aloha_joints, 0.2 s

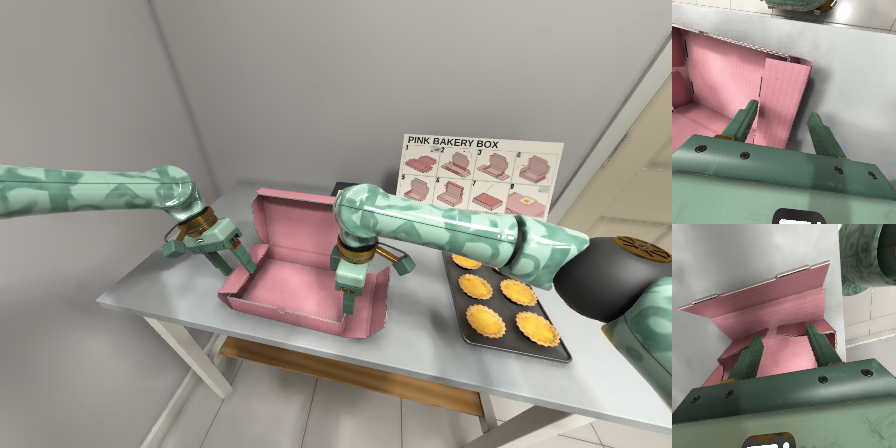R joints 98 5 -88 86 122 -110 31, 483 41 58, -1 1 -100, -100 8 1, 60. L joints -46 118 43 101 142 -70 39, 494 311 61, -1 -38 -93, 4 93 -38, 69. Torso joints 230. Base. Head 12 37. Camera 197 17 457, 78 16 -61, 20 -98 0
[-0.808, 2.065, 0.748, 1.770, 2.484, -1.215, 0.674, 0.63, 1.712, 0.091, -1.538, 1.505, 2.121, -1.923, 0.541, 0.55, 0.230, 0.000, 0.000, 0.000, 0.205, 0.651]

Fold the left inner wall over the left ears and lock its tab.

[-0.811, 2.073, 0.749, 1.774, 2.481, -1.205, 0.679, 0.63, 1.693, 0.088, -1.549, 1.502, 2.097, -1.916, 0.533, 0.57, 0.229, 0.000, 0.000, 0.000, 0.205, 0.651]
